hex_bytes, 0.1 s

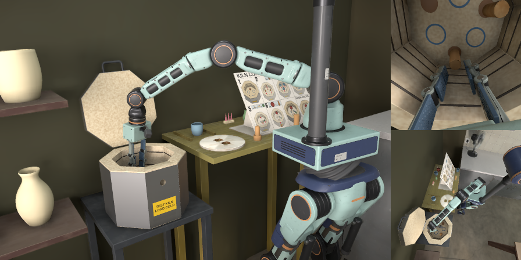R -254 499 1252, -11 99 9, -61 0 -79, 35. Base. Camera 1370, -1 28 96, 100 5 0

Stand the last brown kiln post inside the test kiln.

7DE7F36E2800800800BE2800800800
